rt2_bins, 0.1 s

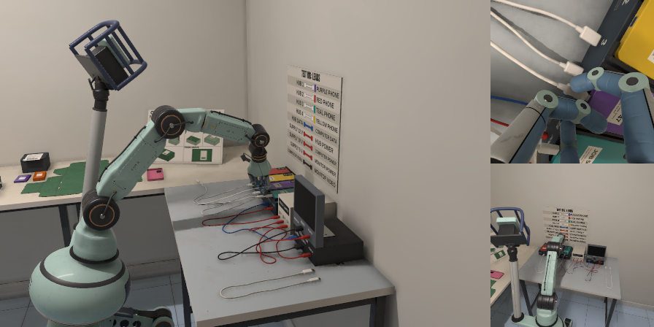R 581 149 63, 9 27 -96, 100 -3 9, 18, tips 0 28 102, 12 0 132, -11 -1 131. Base. Camera 133 -1500 710, 22 93 -30, 97 -24 -2

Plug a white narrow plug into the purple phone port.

0 128 128 128 114 127 128 249 128 128 128 128 128 128 128 128 128 128 128 128
